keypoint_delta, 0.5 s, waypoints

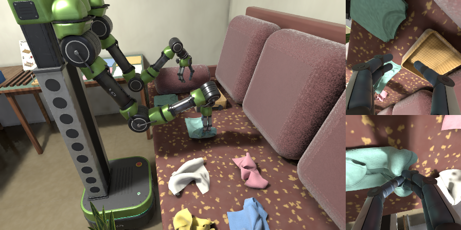R 136 655 858, 2 99 -14, 15 -14 -98, 0, tips 0 -7 146, 12 5 147, -12 5 147. L 62 553 1270, 3 98 -17, 79 9 61, 44, tips 0 31 145, 12 -30 146, -12 -30 146. Base. Camera 1454, -3 55 84, 100 5 0

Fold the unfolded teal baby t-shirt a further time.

R494484550503499481504493473t500528483i500478488m500477487 L489492512504500502497499497t500501500i500500500m500500500 B500500500
